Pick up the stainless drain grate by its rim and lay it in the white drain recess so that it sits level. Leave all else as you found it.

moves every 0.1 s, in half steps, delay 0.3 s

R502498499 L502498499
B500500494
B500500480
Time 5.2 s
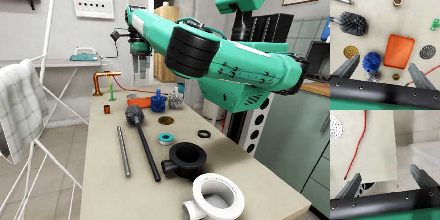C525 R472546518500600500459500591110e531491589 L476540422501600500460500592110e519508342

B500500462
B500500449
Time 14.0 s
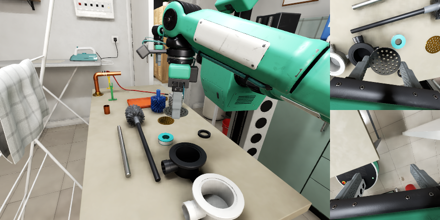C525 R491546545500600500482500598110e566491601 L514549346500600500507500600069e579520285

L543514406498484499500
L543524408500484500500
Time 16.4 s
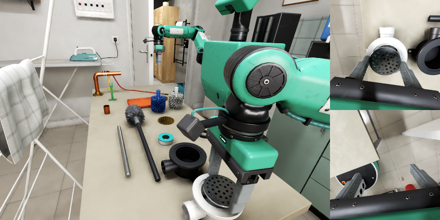C525 R491546545500600500482500598110e565492601 L533567302500600500480500598069e624528290

L502504501
L502502501
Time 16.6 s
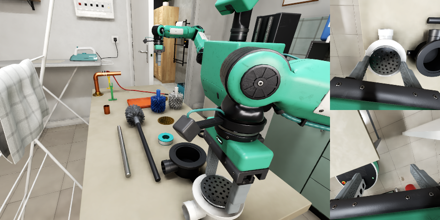C525 R491546545500600500482500598110e565492601 L532568302500600500480500598069e623528289

hold
L502500501
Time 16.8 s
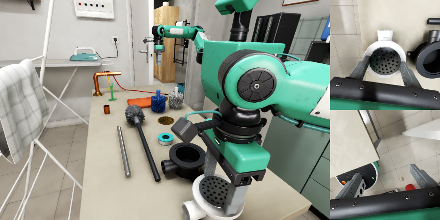C525 R491546545500600500482500598110e565492601 L532569303500600500480500598069e623528289

hold
hold
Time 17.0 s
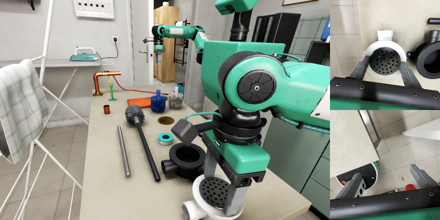C525 R491546545500600500482500598110e565492601 L532569303500600500480500598069e623528289

L502500501500500500517
hold
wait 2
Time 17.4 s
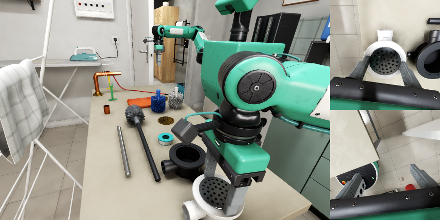C525 R491546545500600500482500598110e565492601 L532569303500600500480500598069e623528289

L502494501
L502482501
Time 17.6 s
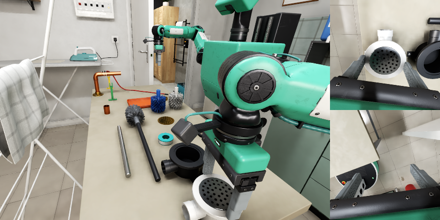C525 R491546545500600500482500598110e565492601 L532569303500600499480500598086e623528289

L502460501
L502440501
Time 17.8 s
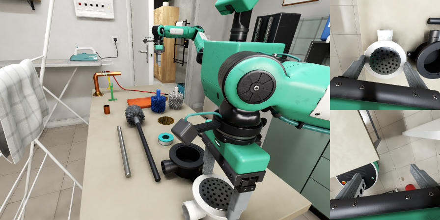C525 R491546545500600500482500598110e565492601 L532569303500600500480500598086e623528289

L502428501
L504422501
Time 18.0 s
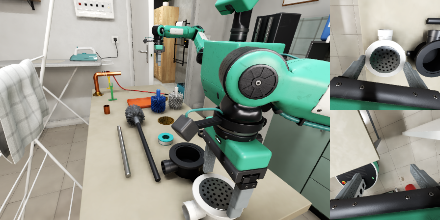C525 R491546545500600500482500598110e565492601 L532566302500600500480500598086e623528289

L503428503
L501444502
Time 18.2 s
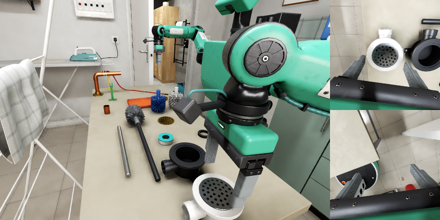C525 R491546545500600500482500598110e565492601 L532559302500600500480500598086e621527289

L502464501
hold
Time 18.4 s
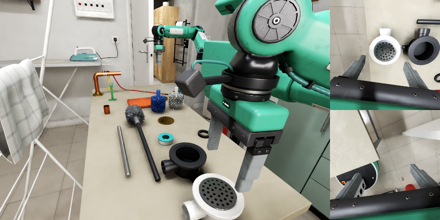C525 R491546545500600500482500598110e565492601 L532550302499600500480500598086e619527288

L502496501
hold
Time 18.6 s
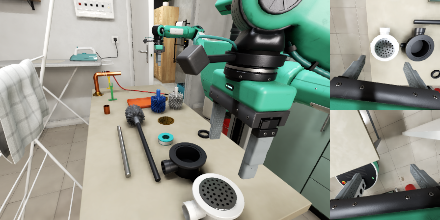C525 R491546545500600500482500598110e565492601 L532545303500600500480500598086e617527287

hold
hold
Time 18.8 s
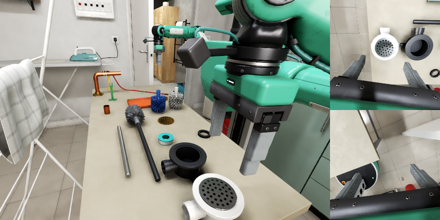C525 R491546545500600500482500598110e565492601 L532544303500600500480500598086e616527287

hold
hold
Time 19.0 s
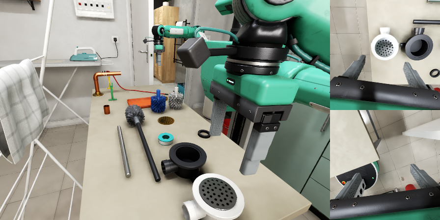C525 R491546545500600500482500598110e565492601 L532544303500600500480500598086e616527287

hold
hold
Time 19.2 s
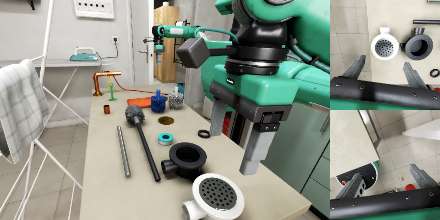C525 R491546545500600500482500598110e565492601 L532544303500600500480500598086e616527287

hold
hold
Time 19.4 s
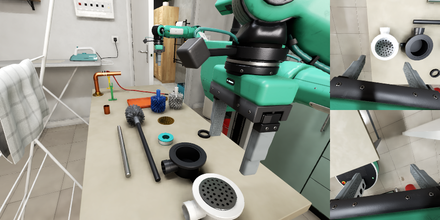C525 R491546545500600500482500598110e565492601 L532544303500600500480500598086e616527287

done
